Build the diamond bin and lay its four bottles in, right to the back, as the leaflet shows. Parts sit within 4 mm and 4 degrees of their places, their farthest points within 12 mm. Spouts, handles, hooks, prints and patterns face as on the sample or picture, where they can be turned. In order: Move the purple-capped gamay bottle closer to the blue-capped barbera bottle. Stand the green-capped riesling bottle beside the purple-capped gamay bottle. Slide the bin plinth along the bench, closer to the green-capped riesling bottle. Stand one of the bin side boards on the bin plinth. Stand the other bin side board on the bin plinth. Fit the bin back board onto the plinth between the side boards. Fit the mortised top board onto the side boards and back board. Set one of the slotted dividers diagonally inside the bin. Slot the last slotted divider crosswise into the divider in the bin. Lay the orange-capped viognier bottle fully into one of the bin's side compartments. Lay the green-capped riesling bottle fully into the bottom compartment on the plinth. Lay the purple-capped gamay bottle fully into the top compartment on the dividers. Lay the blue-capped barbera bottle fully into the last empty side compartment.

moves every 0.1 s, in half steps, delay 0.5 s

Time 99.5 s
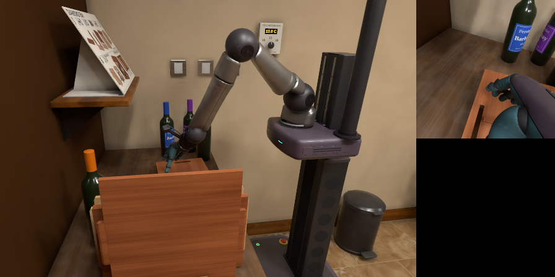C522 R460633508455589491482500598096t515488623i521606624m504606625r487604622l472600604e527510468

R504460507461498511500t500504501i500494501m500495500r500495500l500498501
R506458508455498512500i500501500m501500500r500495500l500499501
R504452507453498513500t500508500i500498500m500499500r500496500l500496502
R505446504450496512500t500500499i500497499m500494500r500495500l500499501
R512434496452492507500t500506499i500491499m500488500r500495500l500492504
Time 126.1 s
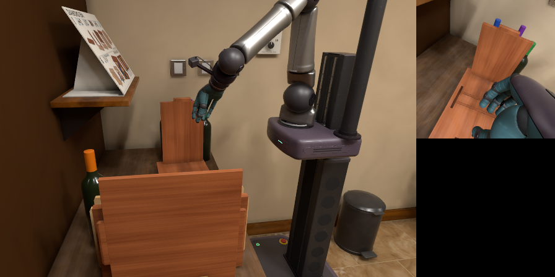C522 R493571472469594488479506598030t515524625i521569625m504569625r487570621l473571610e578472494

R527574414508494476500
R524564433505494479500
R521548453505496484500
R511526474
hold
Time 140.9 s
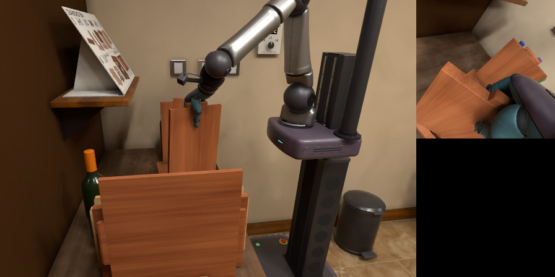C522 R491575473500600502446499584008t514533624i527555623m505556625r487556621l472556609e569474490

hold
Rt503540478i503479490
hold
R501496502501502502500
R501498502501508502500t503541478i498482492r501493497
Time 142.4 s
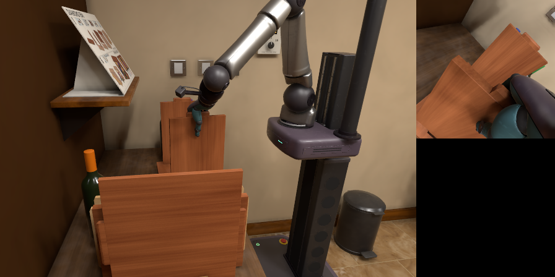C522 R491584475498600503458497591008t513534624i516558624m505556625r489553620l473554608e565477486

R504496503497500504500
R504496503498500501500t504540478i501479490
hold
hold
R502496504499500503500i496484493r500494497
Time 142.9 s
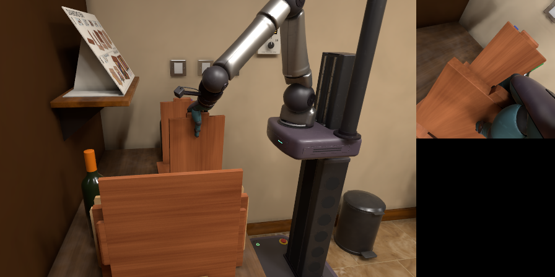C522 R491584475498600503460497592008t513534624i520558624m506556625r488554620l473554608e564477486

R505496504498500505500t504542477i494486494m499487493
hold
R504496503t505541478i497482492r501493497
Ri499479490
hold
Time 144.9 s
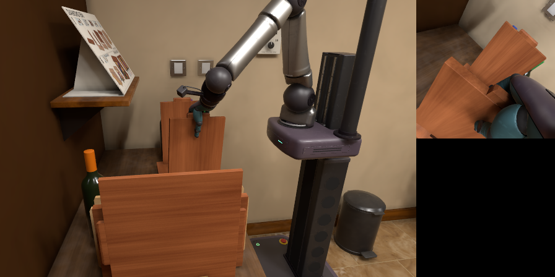C522 R492584475494600502461496592008t515534624i523558625m503555625r488554620l473554609e565477486

R519510497t501538479i501476489r500496498l500501500
R509512500
R505512502
hold
Rt499538479l500499500
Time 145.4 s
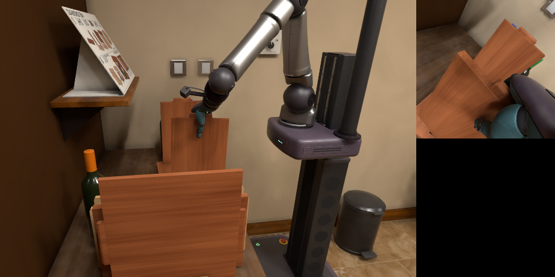C522 R495585474494600502461496592007t517536624i518560625m502555625r488551619l473553609e566476486

hold
hold
R505498504501500497500
R504486503
R502484504t498538479m503488494l500501500
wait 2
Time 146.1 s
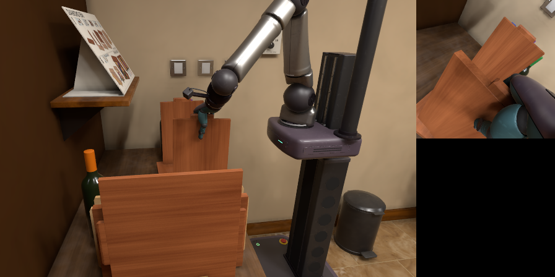C522 R496585473493600502461496592007t517536624i521560625m502555624r488551619l473553609e566476486

hold
hold
R493494504501494497500
R483494506502490495500t497538479l500499500
R476496510503486494500
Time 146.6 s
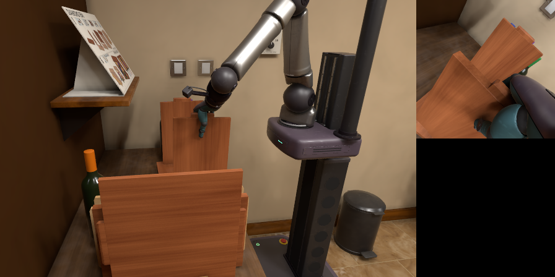C522 R496584473495600502461496592007t517535624i522560625m505556625r488552619l473554609e567476486

R476496510503486494500
hold
hold
R499496503
hold
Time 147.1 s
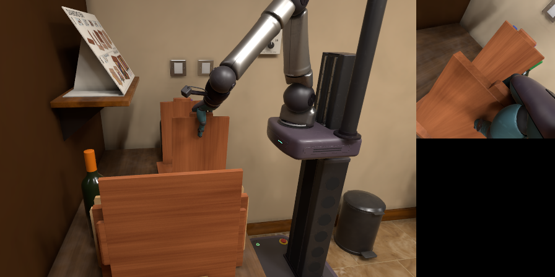C522 R494584474496600503458496591007t517535624i522559625m505556625r488552619l473554609e567476486

hold
hold
R503504501
R503510501
R503516501e486506498
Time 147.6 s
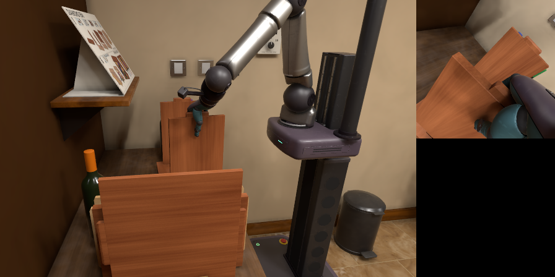C522 R492584475498600504453496588008t516535624i522559625m505556625r488553619l473553609e565476486

R501514502
R501510502t497539479r502493497l500501500
hold
hold
Rm499487493r500495498
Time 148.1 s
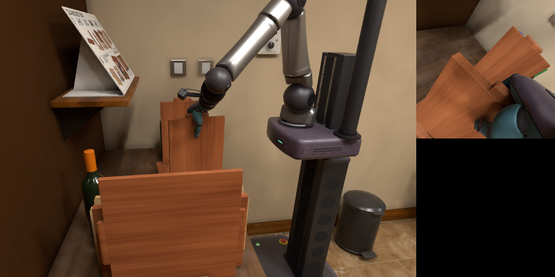C522 R492585475498600504453496588008t516535624i522559625m506556625r488553619l473553609e565477486

hold
hold
R505508504
R505516504t498539479r501494497l500499500
R505526506
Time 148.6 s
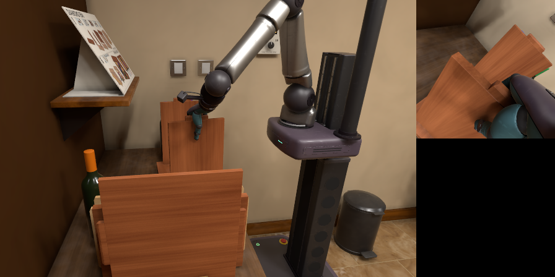C522 R491587474498600504453496588008t516535624i522559624m505556625r489552619l473554609e563477486

R505532506
R507536505
R507534505
hold
Rt506542475i498479490m502489494r500499500l500501500
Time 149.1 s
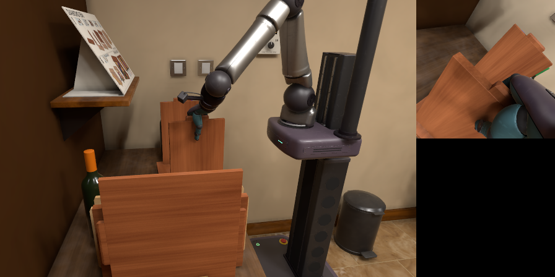C522 R492587475498600504453496588007t515535624i521559624m502555624r488552619l473554609e563477486

R504516503
R504510503
R500500500t503542475i490480491m502489495l500499500
R497496499
hold
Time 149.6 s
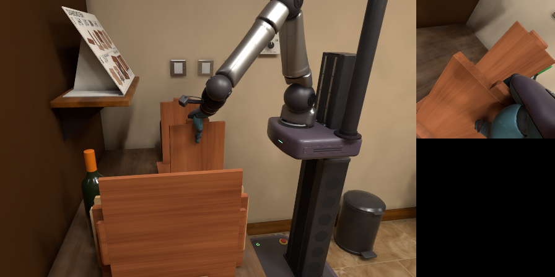C522 R492590475497600504453496588007t515535624i522559624m502555624r489552619l473553609e561478484

R499496503t503539477i501477490m501486493r500496499l500501500
hold
hold
R498496501t500540477i498479491l500499500
Ri497480491m500487493l500499500
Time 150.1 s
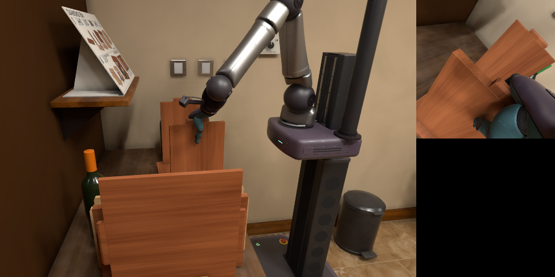C522 R493591475498600504453496588006t519536623i517559624m504556625r488554620l473553609e562478485

R502496504500500500500
hold
Rt499540477i499479490r500496498l499501500
hold
R504500503t498526489i499487495m501492496r500498499
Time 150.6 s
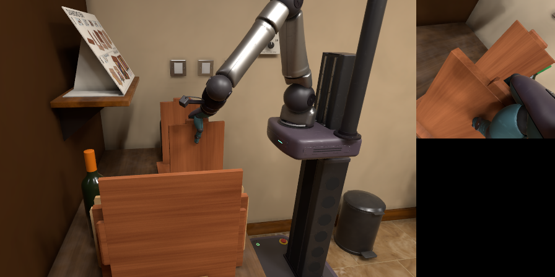C522 R493590475499600504453496588006t521536623i521559625m505556625r488553620l473554609e562478485

Rt499505499i498498500m500499500r501500500l501499500
Rt500499500i498502500m500502500r500502500l501501500
Rt500497500i499504500m500504500r500504500l501503500
Rt498493500i500508500m500510500r500512501l500511500
Rt496486500i500515500m500515500r500516501l499518501
Rt495488500i500509500m501512500r500514501
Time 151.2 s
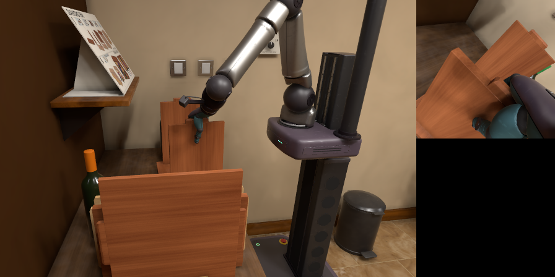C522 R493590475499600504453496588007t521535624i523559625m503555625r487553620l473554609e562478485

Rt496494500i500503500r500508500l499510500
hold
Ri500499500
R501492502r500501500
R499474503
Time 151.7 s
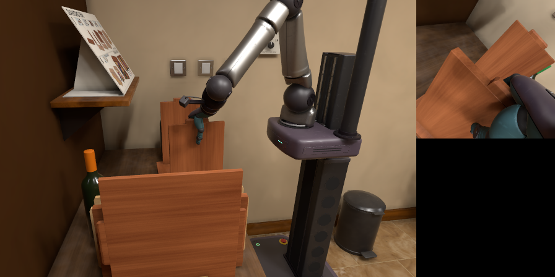C522 R493590475499600504453496588031t518525624i521572625m503568625r488567621l473568609e562478485

R498450501
R501422502
R504400500499500503500t500502500i500499500r500499500
R509388495502504504500t500507499i500496499m500498500
R520396483504510507500t500502500i500499500m500499500l500499500
R540430464506520512500t500510498i500495499m500497499r500499500
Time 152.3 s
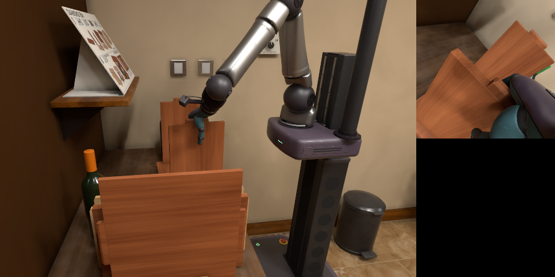C522 R493589475499600504453496588036t515521624i521572625m504572625r488572621l472574609e562478485

R557474446505526513500t500499500i500501500m501500500l500498500
R571520436500526509500t500506499i500497500m500498500
R576554438493522504500t499495502i500502501m500500501
R575570445488516499500t500496501
R568570453486512498500
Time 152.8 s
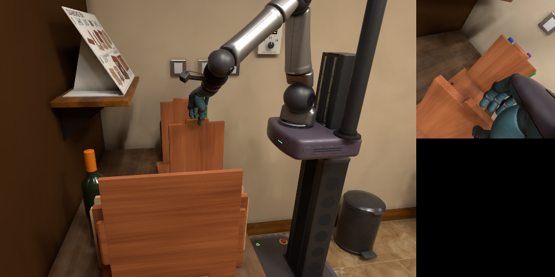C522 R493570474497600505455494589030t515526624i521569625m504571625r488572621l472574609e572474492

R554556465487508497500
R537538476490506498500t500499500
R521520489
hold
hold
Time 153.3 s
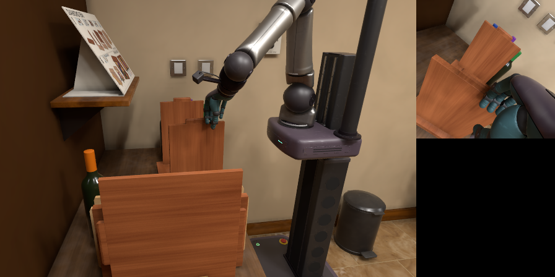C522 R507573462492600505471493595029t515526624i521569625m504570625r488571621l472573609e572475487

R501500502
hold
hold
hold
R501496502
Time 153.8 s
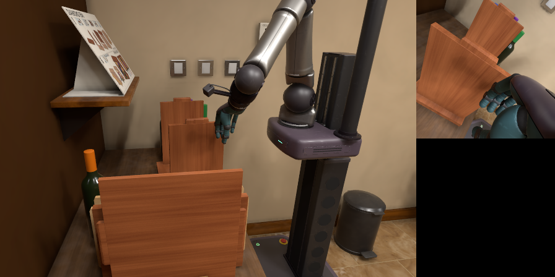C522 R514581456493600499475499597031t515524624i521570625m504570625r488571621l472572609e571475484

R502486504e499488503
R502472504e499472503
R502454504e499456503
R501440502e502448504
R501436502e504446503
R501438502e504446503
R502444504e501446502
R502448504e500446500
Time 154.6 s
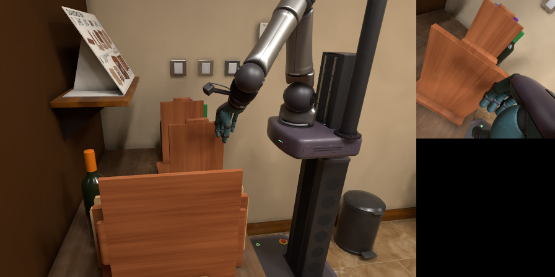C522 R514580456493600499475499597031t515524624i521570625m504570625r488571621l472572609e571474485

R502448504e499446498
R502446504e499446498
R501444502e500446500
R501450502e499448498
R501462502e495452494
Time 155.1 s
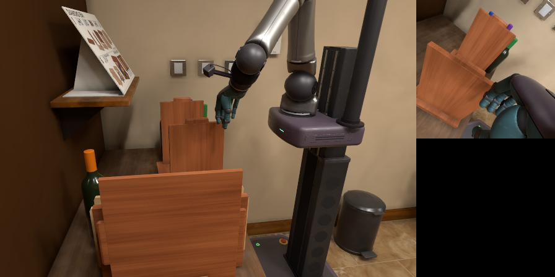C522 R514566456493600499475499597031t515524624i521570625m504570625r488571621l472572609e572461485

hold
hold
hold
hold
R502496504
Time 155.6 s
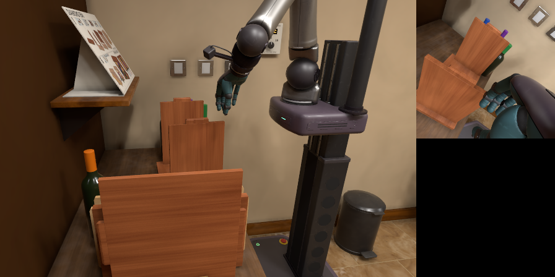C522 R514556456493600499475499597031t515524624i521570625m504570625r488571621l472572609e572452485

B501503500
B502511500
B505523500
B507536500
B509546500
R502500495 B511554500
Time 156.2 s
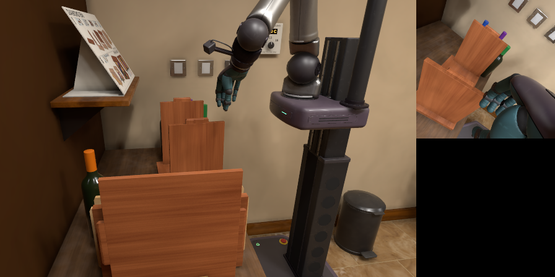C522 R514554456493600499475499597031t515524624i521570625m504570625r488571621l472572609e571448484

B512559500
B513562500
B513564500
B513563500
B512560500
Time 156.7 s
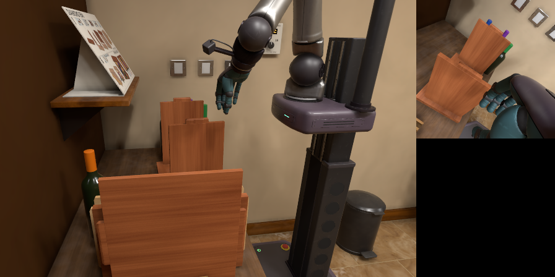C522 R514554443493600499475500597031t515524624i521570625m504570625r488571621l472572609e570448471

B511554500
B510547500
B508537500
B506527500
B503515500
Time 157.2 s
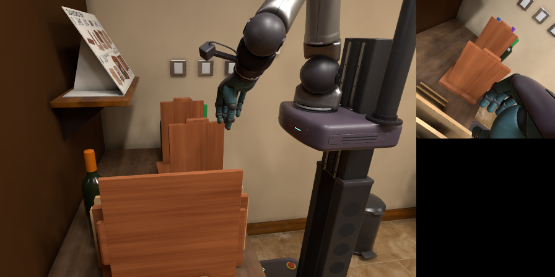C522 R512554409493600499475499597031t515524624i521570625m504570625r488571621l472572609e569448438

hold
hold
hold
hold
hold
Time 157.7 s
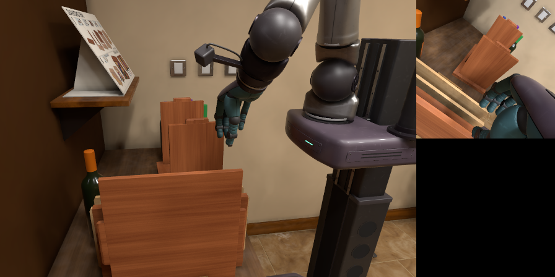C522 R511554386493600499475499597031t515524624i521570625m504570625r488571621l472572609e568448415

hold
hold
hold
R502512504
R503528501
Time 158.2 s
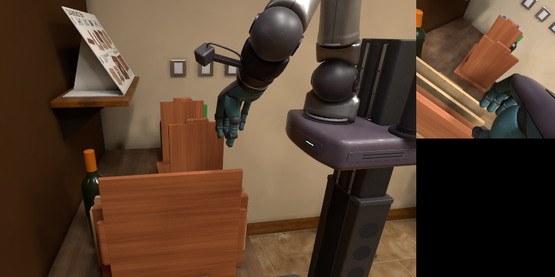C522 R511554385493600499475499597031t515524624i521570625m504570625r488571621l472572609e568448414

R504546503
R504556503
R502552504
R502542504
R502524504
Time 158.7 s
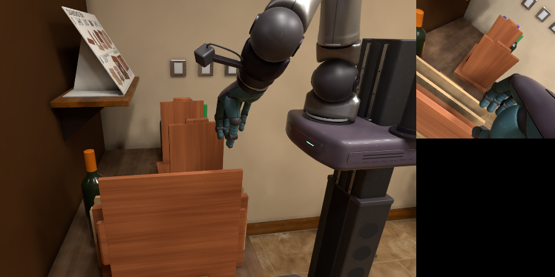C522 R511554385493600499475499597031t515524624i521570625m504570625r488571621l472572609e568448413

R504512503
hold
hold
hold
R499516503
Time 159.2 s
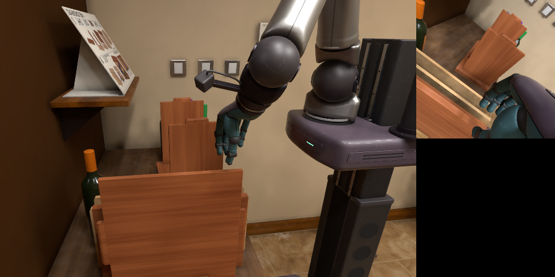C522 R512564385493600499475499597031t515524624i521570625m504570625r488571621l472572609e564451408

R498536501
R496556500499502498500
R496564500
R496556502
R499544503
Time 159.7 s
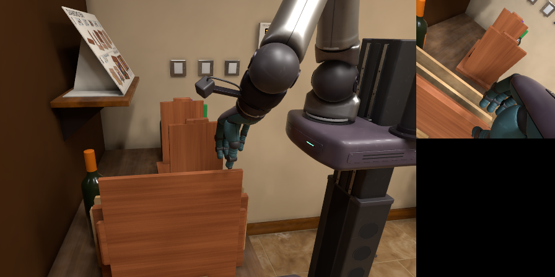C522 R512566385493600499475499597031t515524624i521570625m504570625r488571621l472572609e563451407

R501526502
hold
hold
Rt500504500i500495500m500495500r500496500l500495500
R502498504
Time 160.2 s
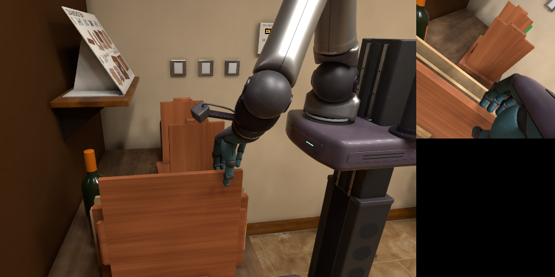C522 R511577384494600499476500597031t515524624i521570625m504570625r488571621l472572609e558455401

Rt500504500i500494500m500495500r500496500l500495500
Rt500504500i500494500m500495500r500496500l500495500
Rt500504500i500494500m500495500r500496500l500495500
Rt500504500i500494500m500494500r500496500l500495500
Rt500504500i500494500m500494500r500496500l500495500
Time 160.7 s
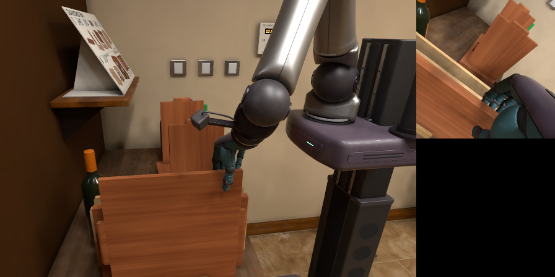C522 R511580384494600499476500597027t515526624i521567626m504568626r488569621l472570609e556457399

Rt500504500i500494500m500494500r500496500l500495500
Rt500499500i500498500m500494500r500495500l500495500
Rm500494500r500495500l500495500
Rt500507498i499494498m500499499r500489500l500493500
Rt501519494i499489496m500498497r500491500
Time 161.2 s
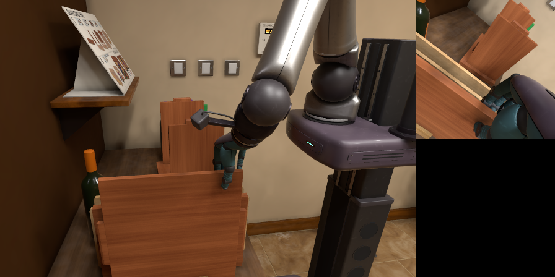C522 R511580384494600499476500597012t515532624i521559626m504559626r488563621l472562609e556457399

Rt502528489i499486494m500496496
Rt503529489i499485494m501494497r501496498
R504496503r501494497
R509484504l500499500
R516470505t502527489
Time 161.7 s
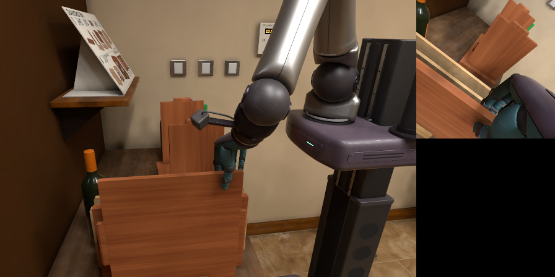C522 R511579384494600499476500597009t515531624i521555626m504554626r487553622l472553609e556457399

R528454506i498484493l501498499
R539446509
R548440509499500498500
R554442513501500497500
R560448512500502496500l499500500
R565456513500502496500
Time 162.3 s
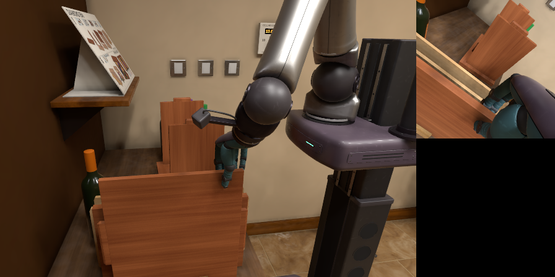C522 R511578385494600499475500597007t516533624i521555626m505554625r487552622l472551609e558456400

R568462514500502496500
R570466513
R563472513501502497500
R551476512501502497500
R533484508
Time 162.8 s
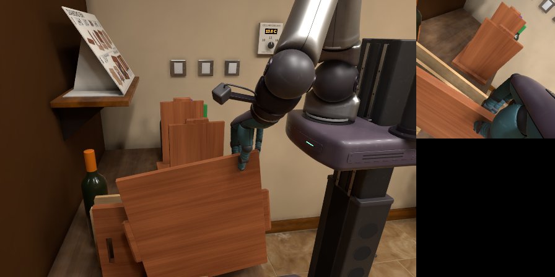C522 R522567386496600499475500597006t516533625i519554626m505554625r487552622l473551609e568449410

hold
Rt500528489m500496498l501499500
hold
hold
R509498504
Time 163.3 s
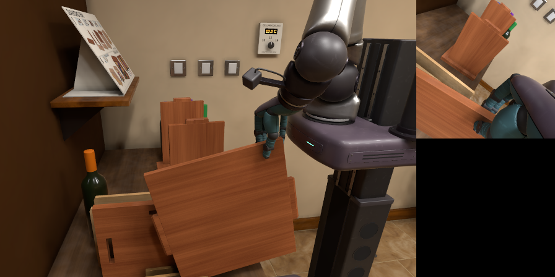C522 R534562388498600499476500597006t516533625i519554626m505554625r487552622l472551609e574446416

R517502507
R527504509500500500500
R531506509
R533506508
R533506508
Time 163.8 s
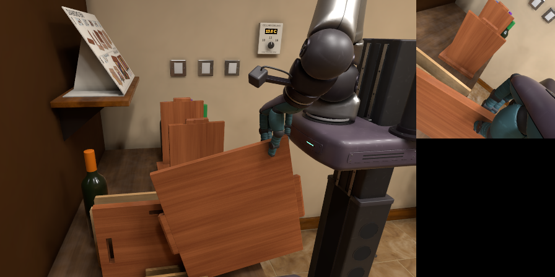C522 R536561388498600499476500597006t516533625i519555626m505554625r487551622l472550609e575446417

R529506508t499527488l499500500
R524504508
R516502505
R511498503l501500500
hold
